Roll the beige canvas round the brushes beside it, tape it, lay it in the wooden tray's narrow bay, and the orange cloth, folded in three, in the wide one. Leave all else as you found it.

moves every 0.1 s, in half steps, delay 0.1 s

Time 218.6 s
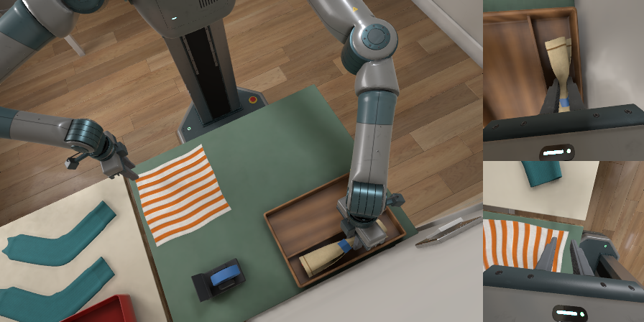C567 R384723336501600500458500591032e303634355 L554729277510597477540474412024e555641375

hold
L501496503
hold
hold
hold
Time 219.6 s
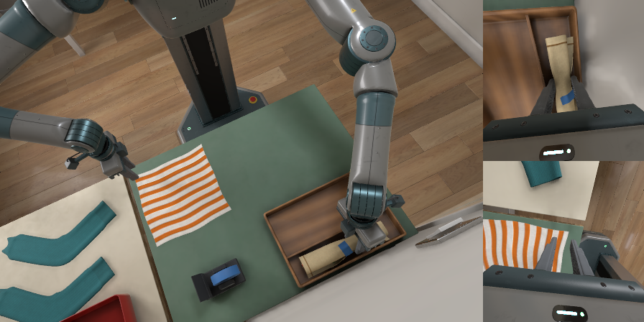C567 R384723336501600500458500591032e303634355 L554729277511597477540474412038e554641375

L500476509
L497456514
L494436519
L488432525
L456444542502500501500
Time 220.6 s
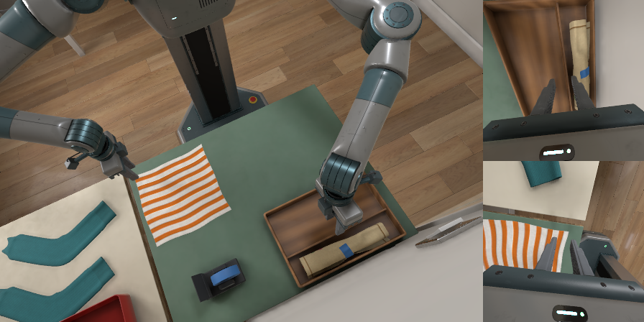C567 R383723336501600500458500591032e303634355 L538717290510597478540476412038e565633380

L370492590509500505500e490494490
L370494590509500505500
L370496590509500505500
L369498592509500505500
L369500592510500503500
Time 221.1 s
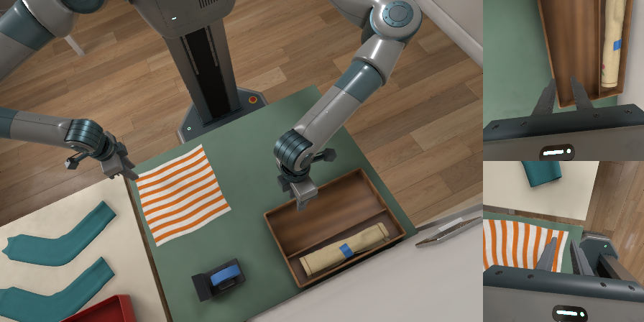C567 R383723336501600500458500591032e303634355 L513716306507598483541481411035e565632380

L369500592510500503500
L368502589510500503500
L370502590509500505500
L370504590509500505500
L372506591509500505500
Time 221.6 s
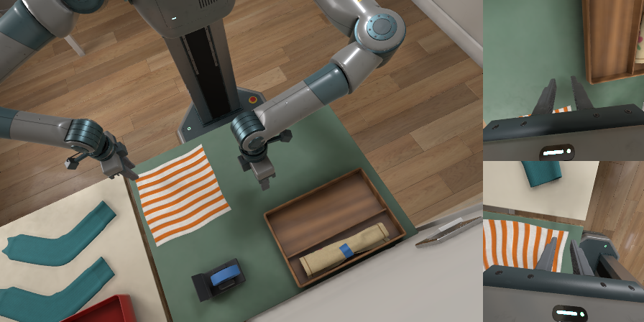C567 R383723336501600500458500591032e303634355 L488716323506599488541487410035e557634375

L371508588509500505500
L371510588509500505497
L371510588509502505500
L370512590509500505500
L372512591507500504500
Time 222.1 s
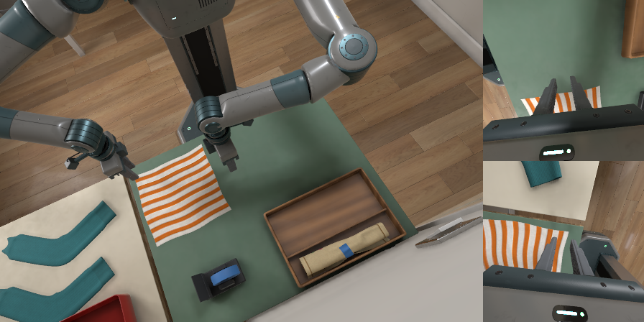C567 R383723336501600500458500591032e303634355 L463718339503600494541493409032e544640369

L371514588507500504500e398530473
L373516589507500504500
L377516585507502504500
L410512564
L446506539503500502500
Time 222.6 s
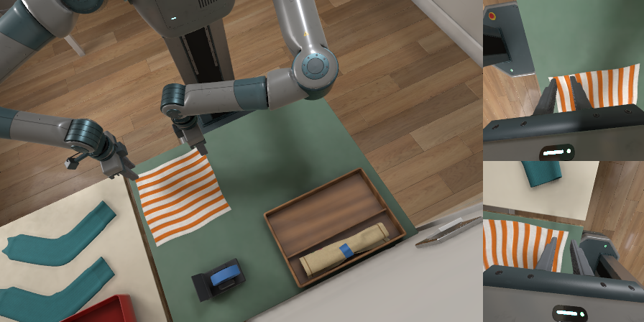C567 R383723336501600500458500591032e303634355 L439722356501600499541498409032e524646364

hold
hold
L500498504
hold
R501502503 L500502504
R499518502498500499500 L498518503498500499500
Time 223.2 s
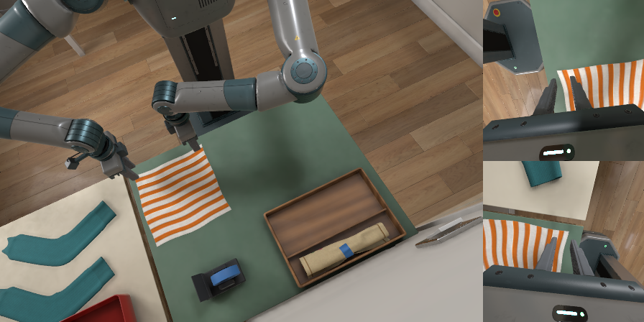C567 R384723336500600500458500591032e303634355 L434722359500600500542500409032e519648363

R499538502495500497500 L498540503497500498500
R498554503493500496500 L495556504495500497500
R498558503492500498500 L495560504492500498500
R498546503 L496548503
R501532503 L499532502
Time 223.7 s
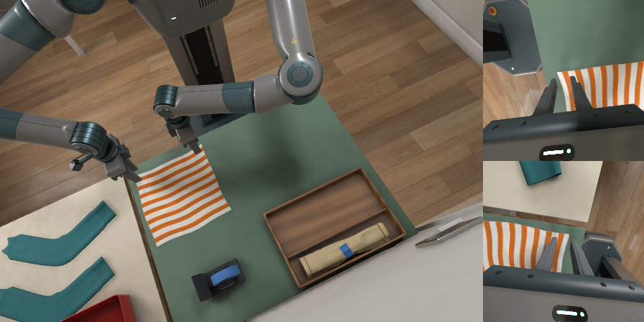C567 R383729336502600497458503591032e303636356 L433729359501600498541497409032e517652364

L502516501
hold
hold
hold
hold
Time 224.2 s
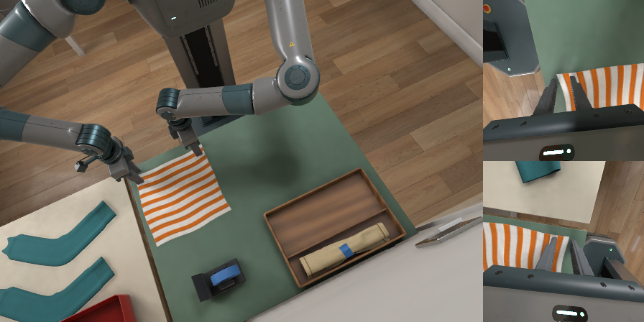C567 R383734336502600496458504591032e304638356 L433734359502600496541496409032e516654365

hold
hold
L500500500
hold
hold
hold
R501500503 L500502500
R501502503
L500504500
hold
hold
R501502503500500500468 L500504500498500499467
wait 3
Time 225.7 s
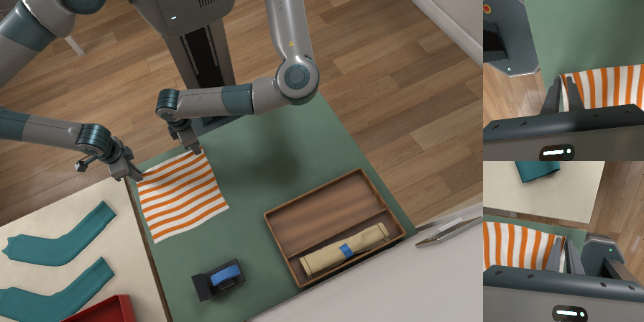C567 R383734336502600496458504591002e304639356 L433734359502600496541496409002e516654365

hold
hold
R505474491504500500500 L505476496505500503500
R511448481508500502500 L510448485509500505500
R519428462 L518428467
R525426450505500503500 L526424453505500503500
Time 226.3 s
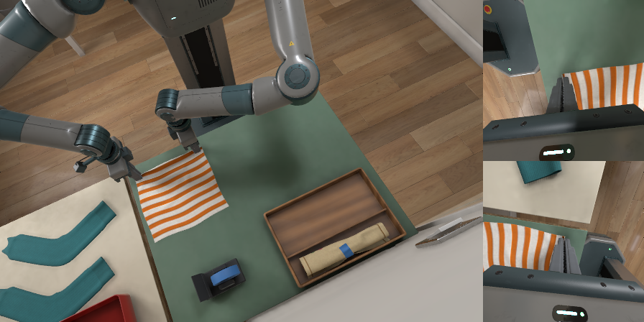C567 R383731335502600497458503591002e304638355 L433732358501600497541497409002e517653364

R532442438 L532442438
R535462428 L536462426
R538490423 L539492421
R538516423 L537516420
R535538428 L535538428
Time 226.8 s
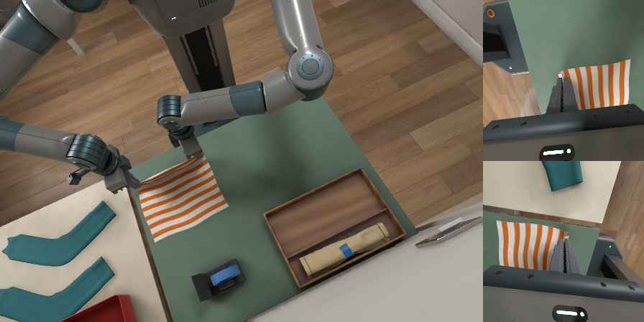C567 R389722323501600500458500591002e309640349 L439722346500600500541500409002e522645363

R530550437e545542468 L529552439
R524552452 L524554452
R517546466497500501510 L518548464497500501510
R512532479498500499506 L513532477497500501506
R508516486498500499511 L508516486500500500506
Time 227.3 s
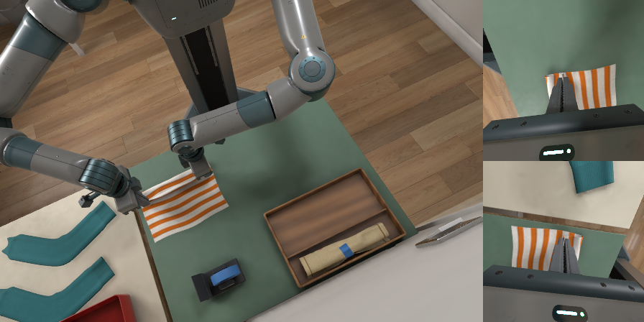C567 R395730311500600500458500591004e317648344 L445730334500600500541500409010e523648364

R505506491 L507506492500500500500
R507500492 L507500492
R511498483 L509498484
R515498474 L515498474
R519498465 L518498464
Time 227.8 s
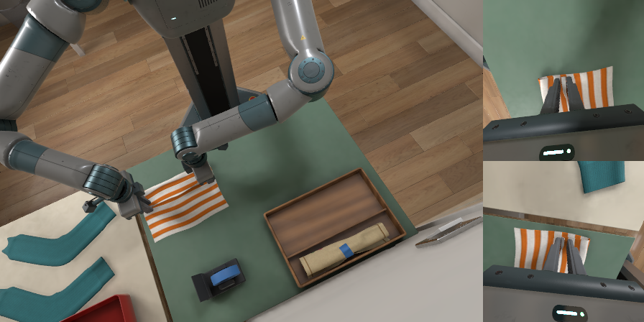C567 R396733308501600500458501591015e319650343 L446733331500600500541500409016e523649364

R519494462 L519494462
R518474464 L518476464
R518454464499500502507 L518454464497500501507
R524448452 L524448452
R532454433499500502515 L534454434498500499509
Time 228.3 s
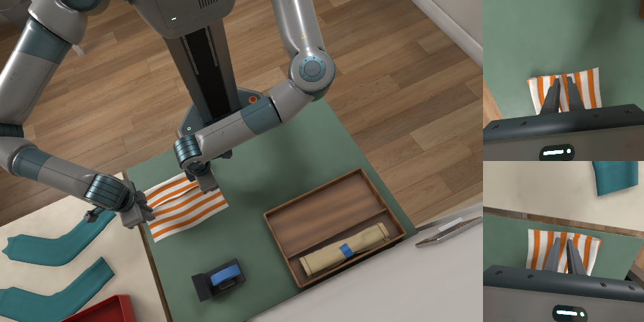C567 R399730301501600500458500591017e323651339 L449730324500600500541500409023e523647364

R542468416 L543470414
R545480406 L545480406500500500500
R535488428500500500500 L534488427
R522492457 L521492459
hold
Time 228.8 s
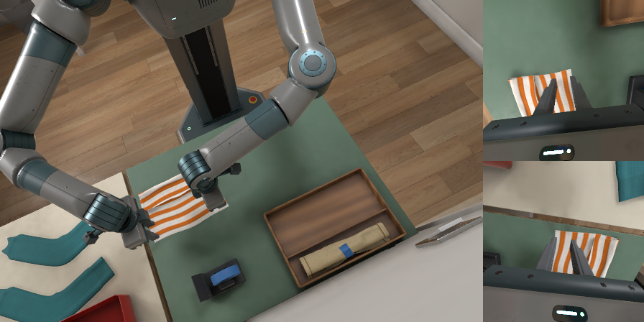C567 R406724286500600500458500591032e334653331 L456724309500600500542500409032e522642362

hold
R502496501
L502498501
hold
hold
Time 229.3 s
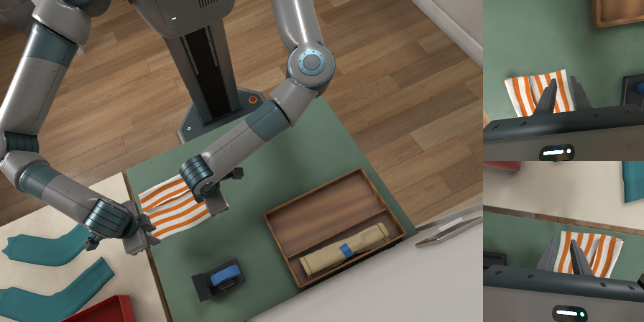C567 R407724284500600500458500591032e336653330 L457724307500600500541500409032e521641362

R500516504502500501500 L501518503502500501500
R500534504503500502500 L501536503505500503500
R500550504507500504500 L501552503507500504500
R500552504 L501552503507500504500
R500542504505500503500 L501542503
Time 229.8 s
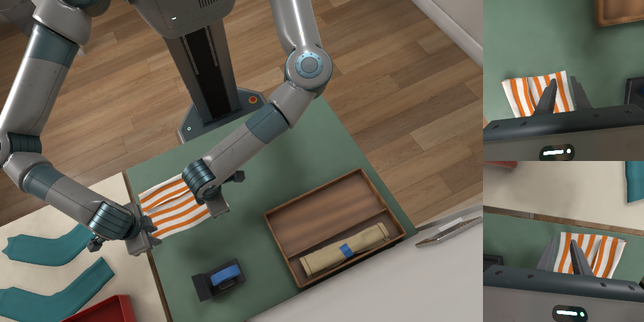C567 R407728284500600502458498591032e337654330 L457728307499600502541502409032e520644362

R500528504 L500528504
hold
R501504503
hold
L501502503
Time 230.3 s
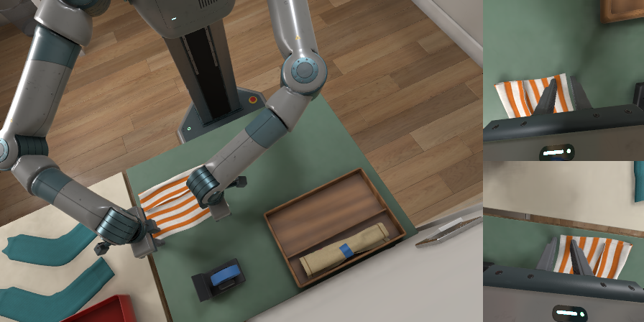C567 R407734284498600504458496591032e339657330 L457734307498600504541504409032e518647363

R501500503500500500468 L501502503500500500468
hold
hold
hold
L503502502
hold
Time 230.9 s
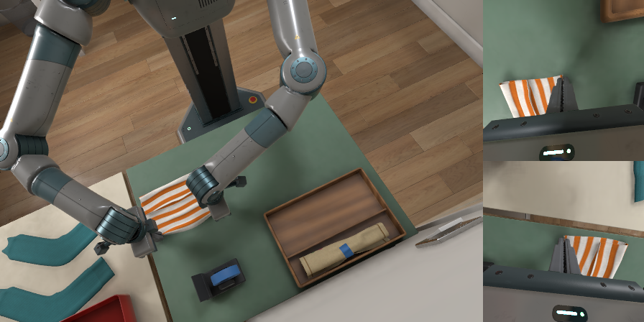C567 R407734284498600504458496591002e339657330 L457734307498600504541504409002e518647363

hold
R495472513495500497500 L498474512495500497500
R490446526491500495500e459468512 L493446526491500495500
R479426546 L482426545
R472424562495500497500 L474422563
R466442577 L468442578
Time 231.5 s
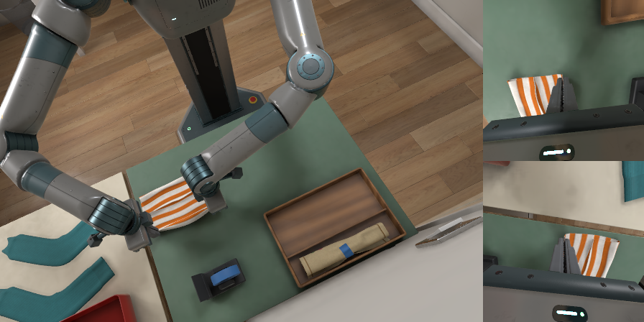C567 R405727288500600500458500591002e334653332 L455727311500600500541500409002e521644362

R461464586 L464464585
R459492590 L462494589
R461516591 L462516589
R464538585 L464538585
R467550576 L469550577
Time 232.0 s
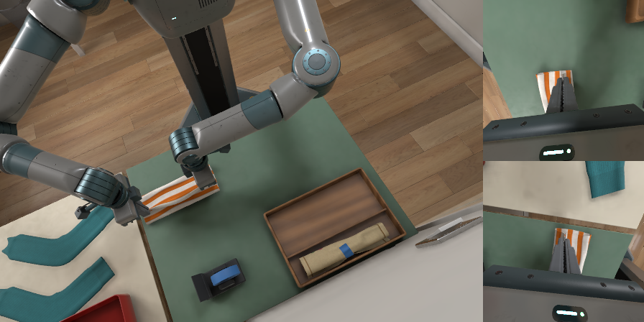C567 R398723304501600500458501591002e322648339 L448723326500600500541500409002e524642362

R473552561 L475552562
R481546547500500500510 L481548547500500500510
R487532532500500500506 L487532532500500500507
R493518521500500500506 L493518521500500500514
R495506513 L494506515
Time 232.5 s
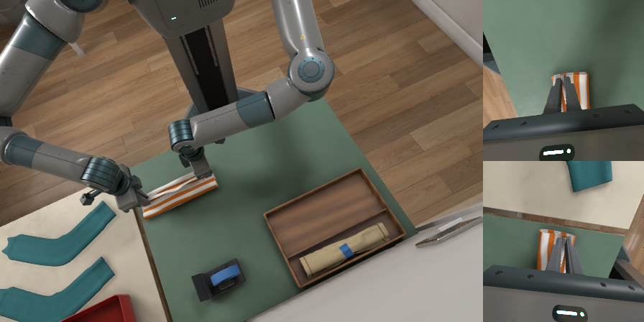C567 R393732314500600500458500591008e316648345 L444732336500600500541500409013e523648364

R497500514 L495502513
R493498521 L492498518
R489498528 L490498526
R486498533 L486498533
R485494535 L485496535
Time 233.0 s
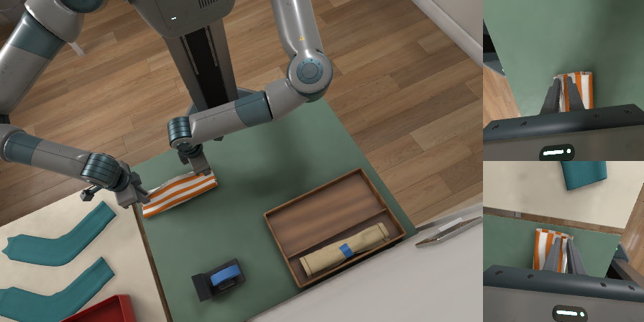C567 R392732317501600500458500591016e314647347 L442732339500600500541500409016e522649364

R488474530500498500500 L488486530
R492456523500492500500 L493476521
R496452511500470500500 L497468514
R498462503500444500503 L500466509
R500476500500424500500 L501470507500504500500
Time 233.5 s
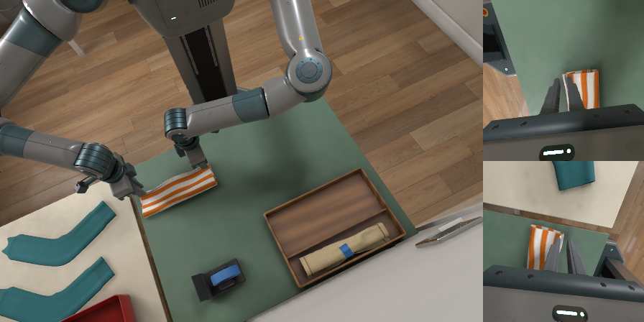C567 R390727321501600500452501588016e311644349 L440729344500600500541500409016e522649364

R502486497499412502500 L501476503500508500500
R503490495499408502500e506492490 L503482499500518500500
R503492495499408502500e506492490 L504486497500526500503
R504494493500408500500e506490490 L504488497500530500500
R503494495500408500504 L505492496500532500500
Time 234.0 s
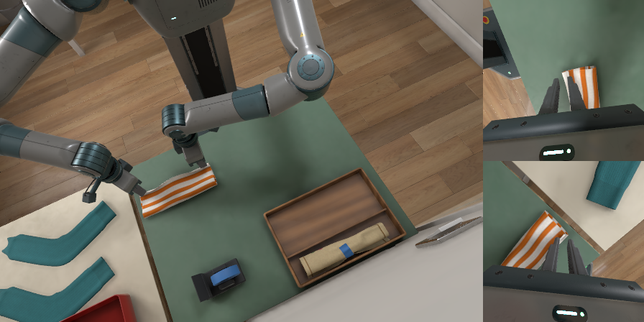C567 R390725320500600500412500547019e311642348 L441725344500600500533500406019e522646363

R504496493500406500500 L505494496500534500500
R503496495500406500500 L506494494500534500500
R504496493500406500500 L507494495500534500500
R504496493500406500500 L507494495500534500504
R504496493500406500500 L507496495500534500500
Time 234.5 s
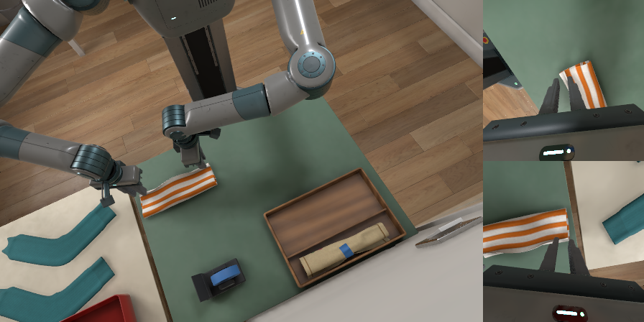C567 R390724318500600500401500487023e312640346 L441725342500600500511500401019e523643362

R504496493498406499503 L506496494500534500500
R504496493498408499500 L507498492499534502500
R504496493498408499500 L507496492499534502503
R504496493500408500500 L507496492500534500500
R503496495500406500503 L507496495500534500500
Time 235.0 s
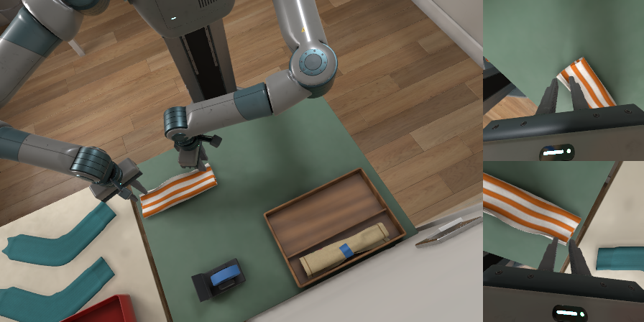C567 R391724316501600500426500432026e312640345 L442724341500600500488500401026e523641362

R503496495500406500500 L507496495500534500500
R503496495500406500500 L507496495500534500500
R504496493500406500500e506492490 L506496494500532500500
R504496493500406500500 L506498494500534500504
R504498493498408499500 L506498494500534500500
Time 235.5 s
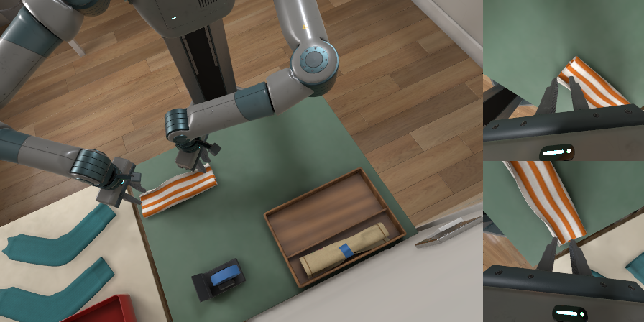C567 R391724315501600500480500402029e313639344 L444724339500600500467500406026e524639362

R504496493498408499503 L506496494500534500500
R504496493498408499500 L506496494500534500500
R504496493499406502500 L508496493500534500503
R504496493499406502500 L508496493500534500500
R504496493499406502503 L508496493500534500500
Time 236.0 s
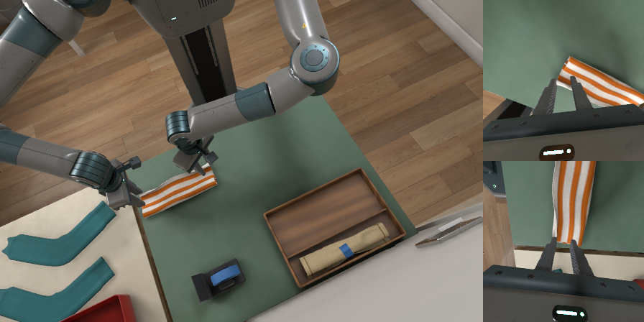C567 R392724313501600500540500408032e314638343 L445724338500600500446500416033e524638361

R504496493500406500500 L506496494497532501500
R503496495500406500500 L506496494497532501500
R503496495500408500500 L506496494500534500500
R503496495500408500503 L506496494500534500504
R502498492500408500500e508492490 L506498494500534500500
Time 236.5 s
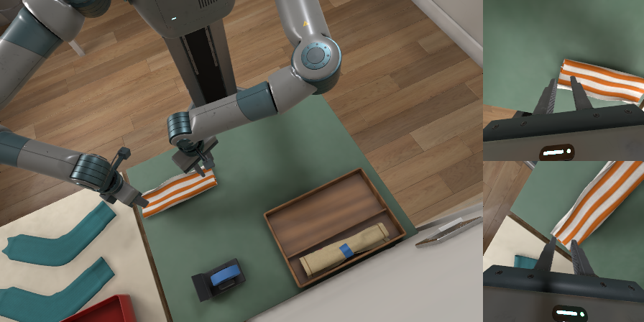C567 R393723312500600500586500449038e315638342 L446723336500600500429500430034e525636361

R502498492500406500500 L506498494500534500500
R502496492498406499500 L508496493500534500500
R504496493498406499500 L508496493500534500500
R504496493498406499500 L508496493500534500500
R504496493499412502503 L506496494500532500503
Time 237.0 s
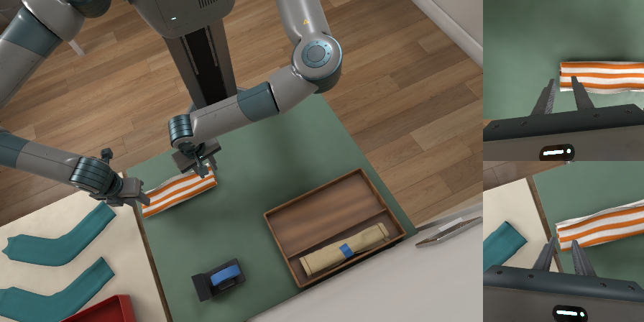C567 R393723310501600500600499508038e316637341 L447723334500600500415500447037e525634361

R502496497499434502500 L505496496500524500500
hold
hold
L501498503
hold
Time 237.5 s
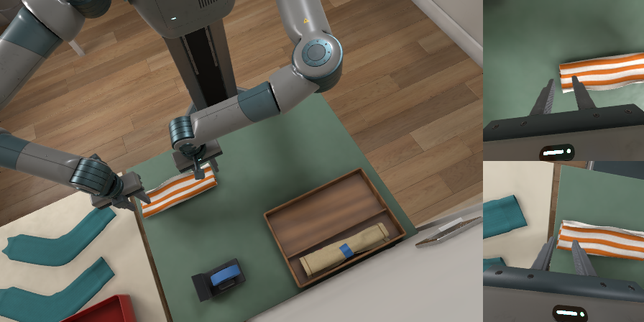C567 R393723309500600500591500541041e316636340 L447723333500600500409500459040e525633361

hold
R502498501
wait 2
R500516504502500497500 L498516503498500503500
R498534508503500495500 L497536505497500505500
R497552510504500493500 L496552507496500507500
R497556510502502492500 L496556507495502509500
R498544508501502494500 L496546507
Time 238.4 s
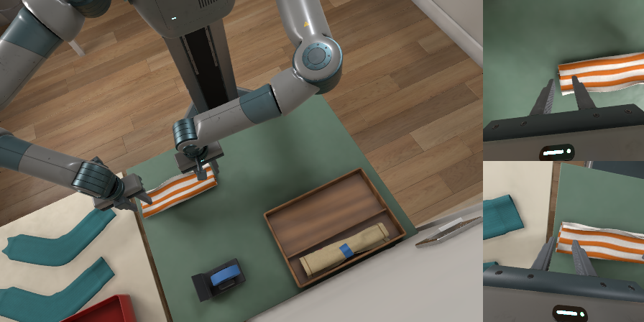C567 R393728309503600502591497542041e316638341 L447728334498600499409497459040e525636361

R499530506 L497532505
R500514504 L498516503
hold
hold
hold
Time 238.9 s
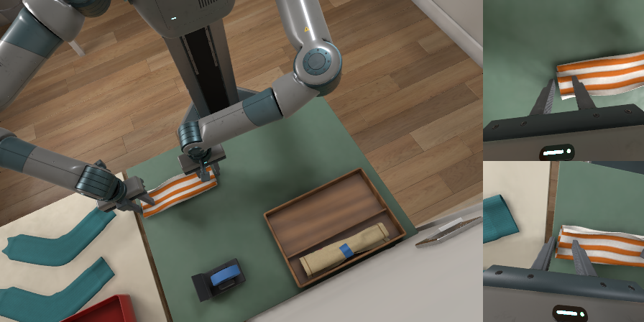C567 R393733310505600502591495541041e316639342 L446733334495600498409495460040e526641363

R501498503500500500460 L501498503500500500460
hold
hold
hold
hold
hold
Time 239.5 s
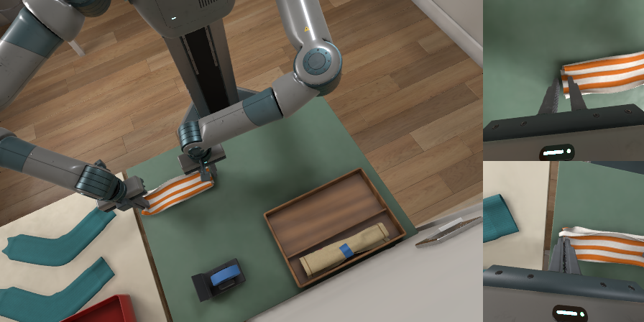C567 R393733310505600502591494541003e316639342 L446733334495600498409494460006e526641363

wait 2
R499482502 L503482502
R499462502 L503460502
R502430501 L503430502
R506408501499500502500 L510408503
R522402498 L525404500501500498500
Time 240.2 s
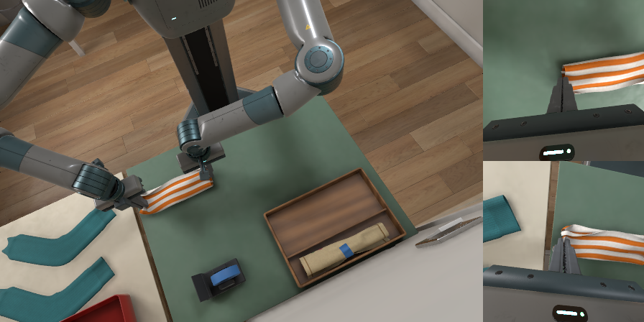C567 R393729310505600502591494541003e315638342 L446729334495600498409495460001e527638362

R541410496 L543410496
R570430489e550500452 L572430490
R597448483e575510434 L596450484501500498500
R619466479498500503500 L621468480
R634476476 L633478478502498497500
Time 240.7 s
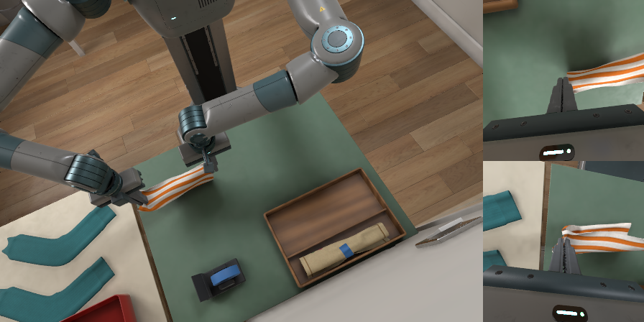C567 R401714308505600502591495541003e320635337 L455714332496600498409495459001e536628363

R643484477 L643484477
R646486476 L646488476
R646490476499498502500 L646490476
R647492474 L647492474
R649494475 L649494475499500497500
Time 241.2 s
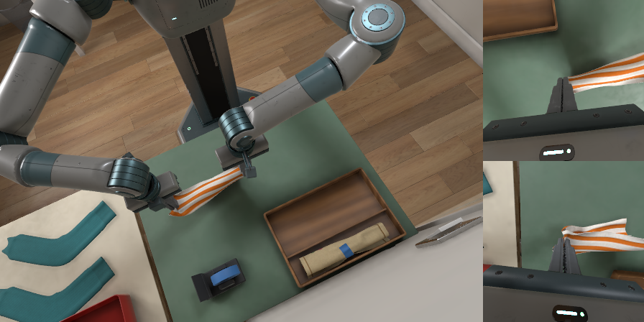C567 R428710303503600502591496541003e343641322 L481711327497600499409496459001e554624371

R649496475497500501500 L649498475
R649496475497500501500 L648498477
R646498476 L648500477502500497500
R646500476497500501500 L649500475
R646500476497500501500 L649502475
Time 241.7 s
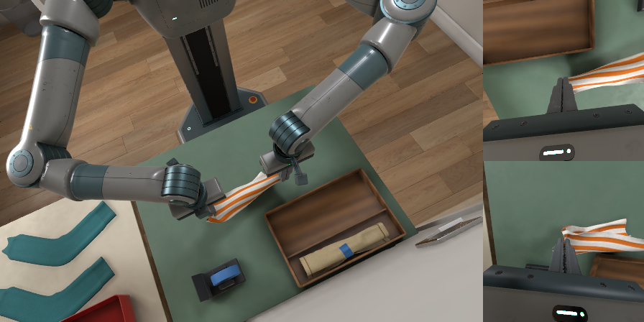C567 R456710298502600502591497542003e371644313 L509710322497600499409497459001e569623382

R647502474 L649504475
R647504474497500501500 L646506476499500497500
R647504474 L646506476
R647506474497500501500 L646506476500500496500
R647506474 L647506474
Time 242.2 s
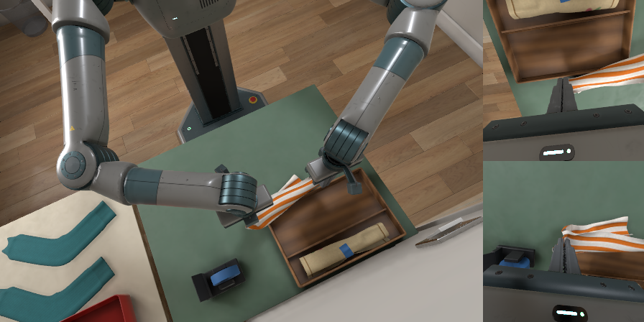C567 R484711293501600502591499542003e400644312 L537711316498600500409498459001e578623390

R640506475496500500500 L639506476
R601504483496500500500 L604504482
R558502491 L561500493
R521498496
hold
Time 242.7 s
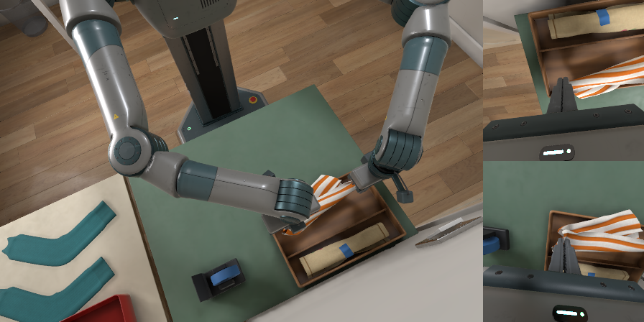C567 R508712288500600501591500542003e427641317 L561713312499600500409499459001e580625393

hold
hold
hold
hold
L497498501
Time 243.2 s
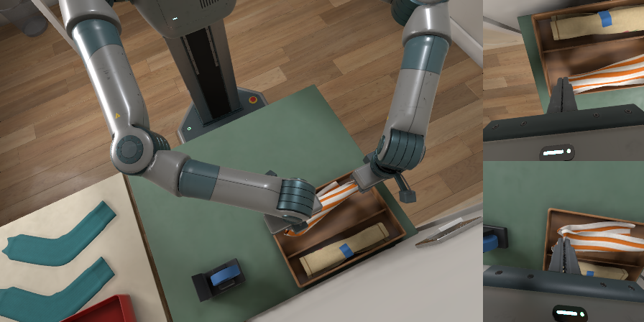C567 R509712288500600500591500542003e428641317 L562713312500600500409500459001e581625393

R495498502
L496498500
R496498500
hold
hold
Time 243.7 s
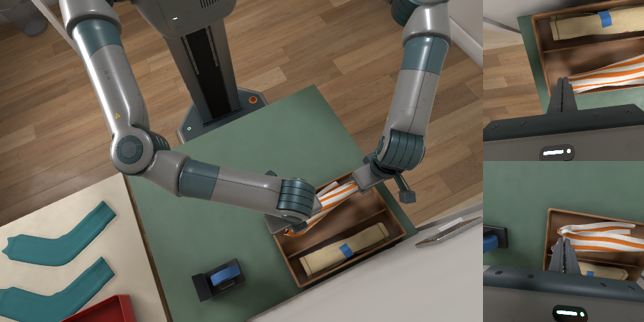C567 R508712288500600500591500542003e428641317 L562713312500600500409500459001e580625393

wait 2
R503508502 L507500495
R511518501 L518502485
R515528502 L526504478
R520530502 L530504475
R518530501 L528506474
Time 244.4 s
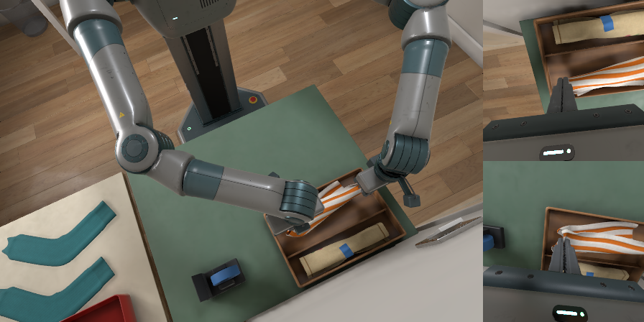C567 R510715288500600500591500542003e430642318 L564713309500600500409500459001e579625392

R514530503500502500500 L526506473
R513530505 L524508472
R510532506 L524510472
R510532508 L522512473
R507532508 L519514474
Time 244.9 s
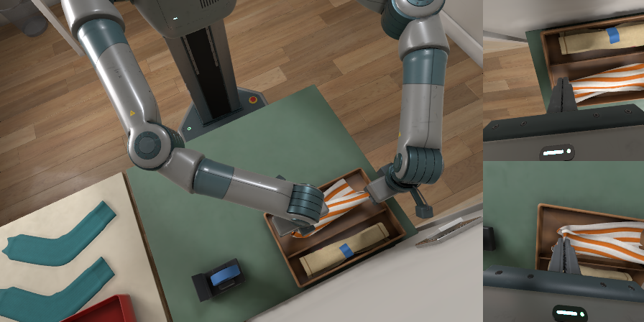C567 R514722288500600501591500541003e435644321 L570715304499600500409499459001e575627388

R505530507 L516516475
R504530509 L515516476
L511510483
L505504491
hold
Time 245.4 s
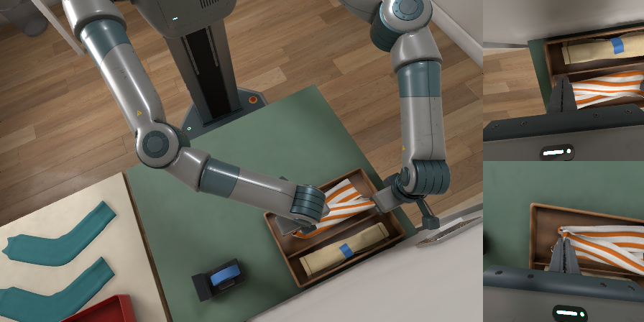C567 R515727289500600500591500541003e437647323 L573719299499600500409499459001e569631383

R496500503
hold
hold
R493500501 L490500513
R490500501 L482504524
R486500501 L476506535
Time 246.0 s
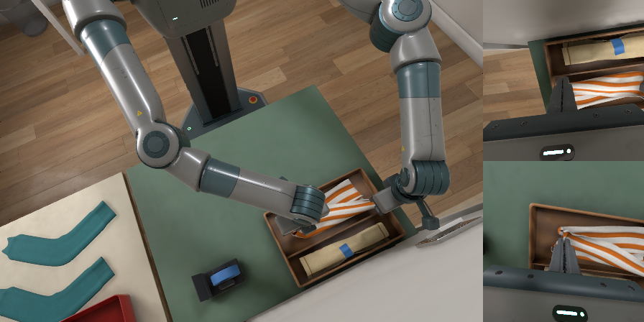C567 R515728289500600500591500541003e437648323 L573719299500600500409500459001e569631383

R485500503 L473508540
R485502503 L472508542e524496523
R484502500 L472508542
R484504500 L471510539
R486504501 L474514538
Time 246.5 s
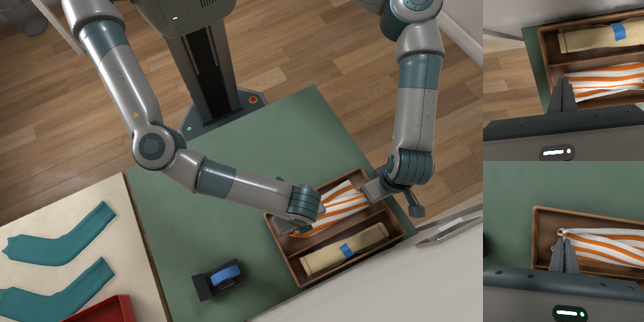C567 R513729289500600500591500541003e435648323 L568721306500600500409500459001e575630388

R487504502 L475520537
R489504503 L476522535
R489504503 L478526531
R489504503 L481526526
R489506503 L483528523
